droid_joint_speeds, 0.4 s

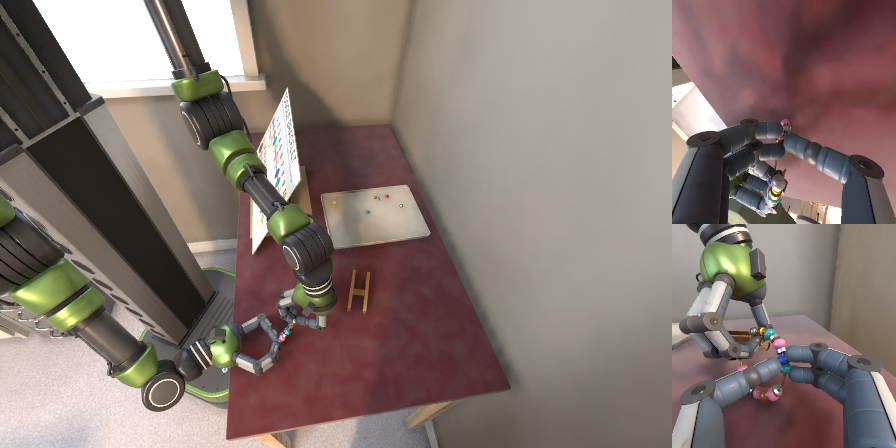R joints 16 -5 47 96 -82 -50, 448 -122 51, 91 41 -2, 41 -91 4, 5, tips 0 -11 129, 12 10 130, -12 11 130. L joints -30 13 67 3 -58 -149, 452 -61 36, -38 -21 -90, 93 -10 -37, 0, tips 0 9 129, 12 -10 131, -12 -5 130. Torso joints 755. Base. Camera 625 -303 732, -20 61 -77, 94 35 2

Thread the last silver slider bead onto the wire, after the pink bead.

[0.00, 0.00, 0.00, 0.00, 0.00, 0.00, 1.00, 0.000, 0.000, 0.000, 0.000, 0.000, 0.000, 0.000, 0.000, 0.000, 0.00, 0.00, 0.00, 0.00, 0.00, 0.00, 1.00, 0.000, 0.000, 0.000, 0.000, 0.000, 0.000, 0.000, 0.000, 0.000, 0.000, 0.000, 0.000, 0.000]
